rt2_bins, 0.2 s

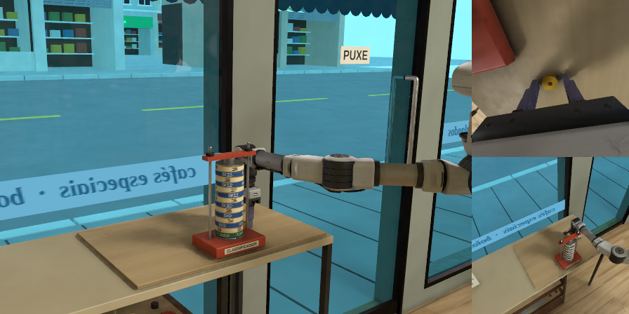R 849 302 28, 0 0 -100, 100 -1 0, 46. Base. Camera -391 1246 583, 79 -58 -21, -59 -81 1

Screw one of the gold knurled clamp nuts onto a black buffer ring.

0 128 128 128 128 128 128 240 128 128 128
